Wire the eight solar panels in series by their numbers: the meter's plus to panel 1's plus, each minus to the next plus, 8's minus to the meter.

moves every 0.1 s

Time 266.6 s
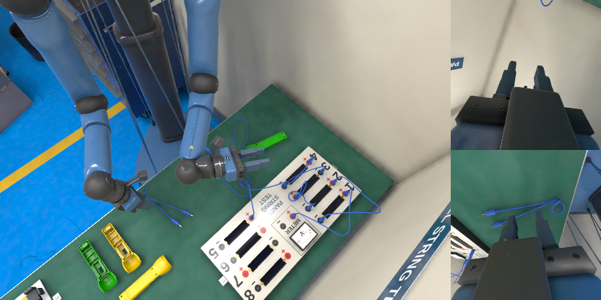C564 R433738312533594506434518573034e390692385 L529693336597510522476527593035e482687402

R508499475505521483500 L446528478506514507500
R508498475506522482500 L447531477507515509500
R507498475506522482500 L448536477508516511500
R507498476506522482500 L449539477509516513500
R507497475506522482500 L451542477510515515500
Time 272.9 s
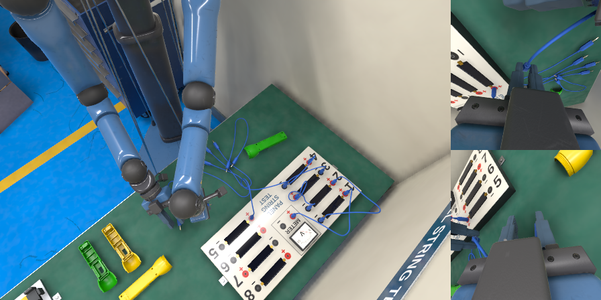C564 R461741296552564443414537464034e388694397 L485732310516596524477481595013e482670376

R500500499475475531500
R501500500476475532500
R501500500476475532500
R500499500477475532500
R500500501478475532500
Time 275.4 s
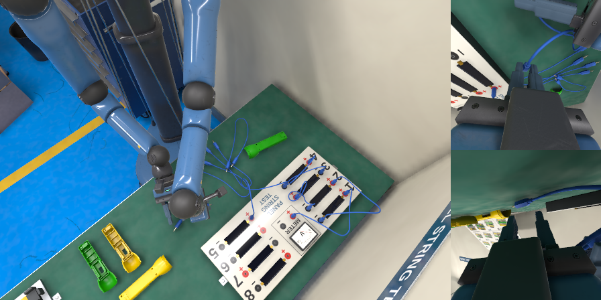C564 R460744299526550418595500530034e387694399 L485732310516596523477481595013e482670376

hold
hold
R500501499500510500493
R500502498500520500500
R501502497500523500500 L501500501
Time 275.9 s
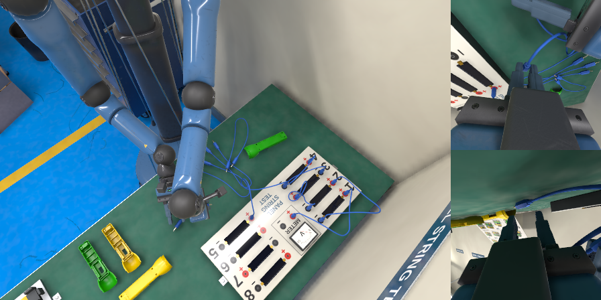C564 R460745299514550415599500516033e391694396 L485732310516596523477481595013e482670376

R500502497500523500500
R500502498500523500500
R500502499500521500500
R499506500500513500500
R499510500
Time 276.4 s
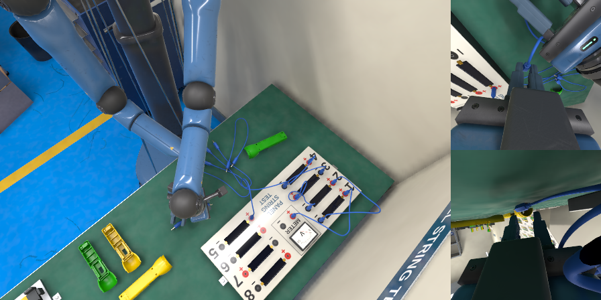C564 R460746297483550415598499480027e407690388 L485732310516596523477481595013e482671376

R499510500
R500506500500500500473
R500503500
hold
hold
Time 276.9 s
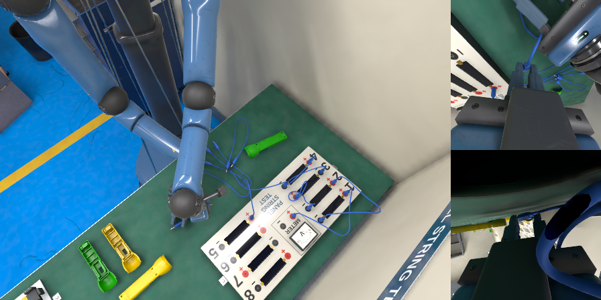C564 R460750297481550415598499478027e409690387 L485732310516596523477481595013e482671376

hold
hold
hold
hold
hold
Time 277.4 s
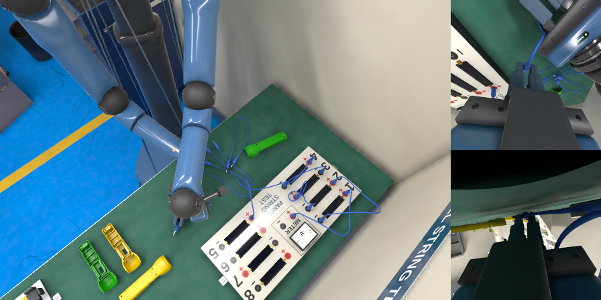C564 R460750298481549415598499478010e409690387 L485732311516596523477481595013e482671376

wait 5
R499502500501500500524
hold
hold
hold
hold
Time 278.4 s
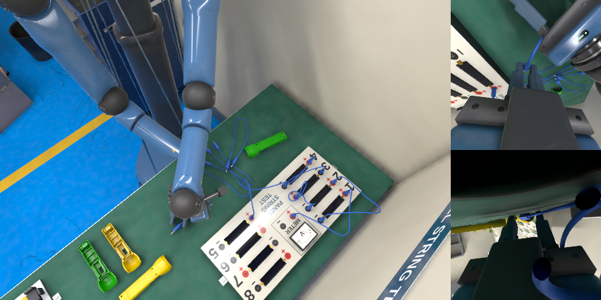C564 R460750297481550416598499478034e409690387 L485732310516596524477481595013e482671376

hold
R500496501
R500489501
R500486500
R500487500
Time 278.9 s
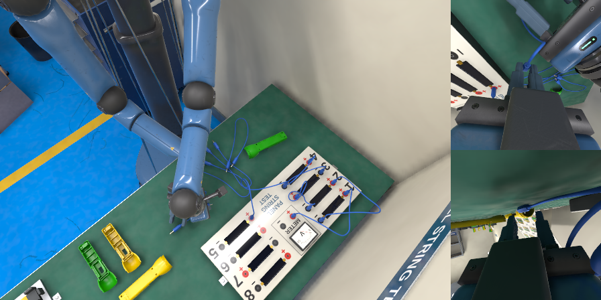C564 R460746298481550416598499478034e407690388 L485732310516596523477481595013e482671376

R500491500
hold
R500499500
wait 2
R492494497
R483487492
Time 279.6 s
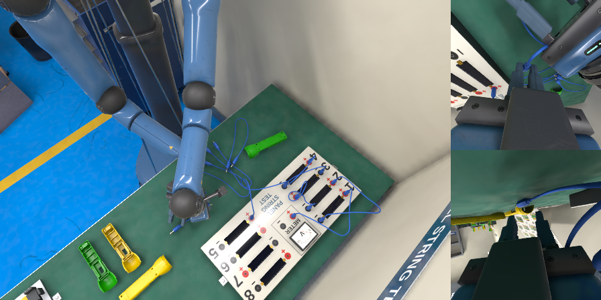C564 R459743297481550415598500478034e405691388 L485732310516596523477481595013e482671376

R475482488
R470480487 L499499499
R473481488 L499497498500501500500
R479485490 L499495497500502501500
R487490493500501500500 L499493496499503501500
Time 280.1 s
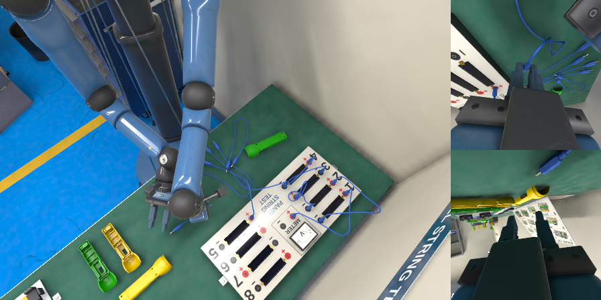C564 R445734291481550416598499478034e396693392 L485731310516596523478480596013e482670376

R493495495501501499500 L499491494499504501500
R495498494 L497488492499506501500
R495499493501500499500 L496485489498508501500
R494498492502501498500 L495480486497511501500
R492497490502501497500 L494474483497513501500
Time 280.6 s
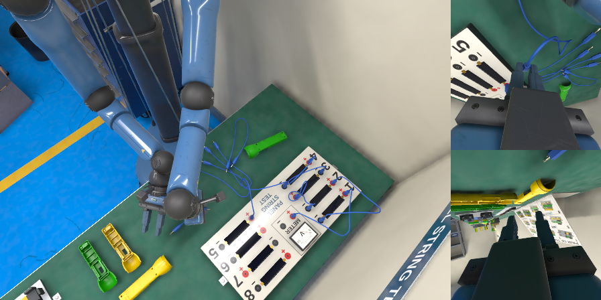C564 R441732287481553417597498477034e395693391 L483724304517597518492483598013e481668374

R490497488502501497500 L492468480496516502500
R489497486502501497500 L491463477495519502500
R488496484503501496500 L490458475494521501500
R486495482503501495500 L489453473493523500500
R485494481502500494500 L488449472492525499500
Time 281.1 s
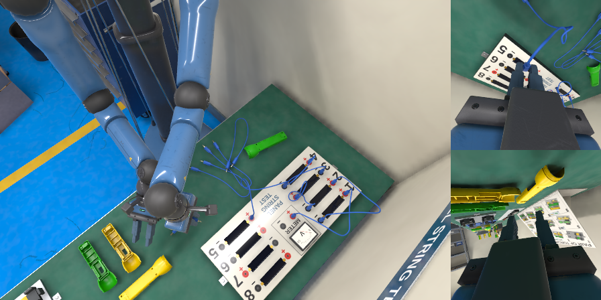C564 R435730279484558420596492475034e395693389 L478702291518598501529494595013e477662368

R484494481502500494500 L487445471491526498500
R483493481501500494500 L487441472490527497500
R482493481501500494500 L488440474490527496500
R483493482501500494500 L488442477490526495500
R484492483500499495500 L489444480490525494500
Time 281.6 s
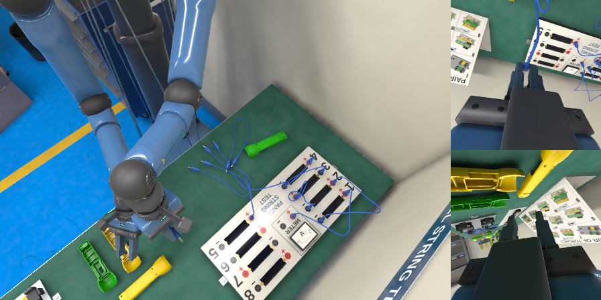C564 R425727268491562422595481475034e393692385 L471671276518595473572506569013e473652362

R485493485499499495500 L490448483490522494500
R486494487499500495500 L491453485491520494500
R488494489499500496500 L492458488492517494500
R490494490499500497500 L493464490493514494500
R492495492499500497500 L494471492494512494500
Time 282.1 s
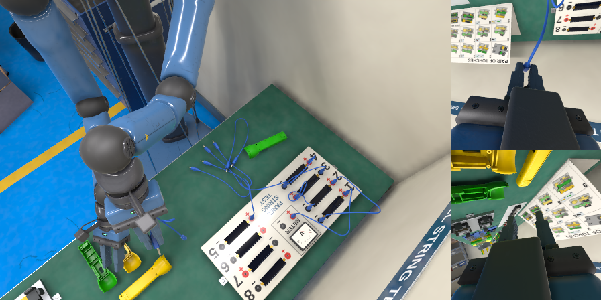C564 R418724261497561421593473476034e392692382 L466646269515587453592505538013e470645358

R493497494 L496476494494509495500
R494497496500499498500 L497481496496507497500
R496497497 L497486497497505498500
R498498497499500499500 L498489498498504498500
R498499498 L499492499498503498500
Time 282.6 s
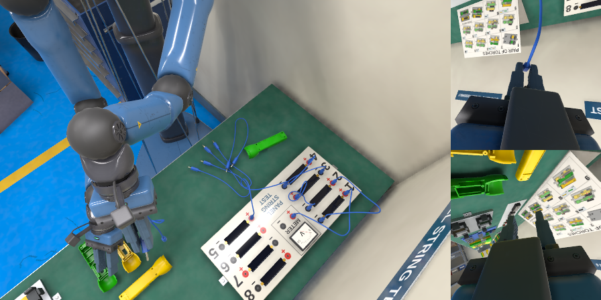C564 R415722258500560420592470477034e391692381 L464636266514582444597501525013e469642357

R498499499 L499495499
hold
L500499500
hold
hold
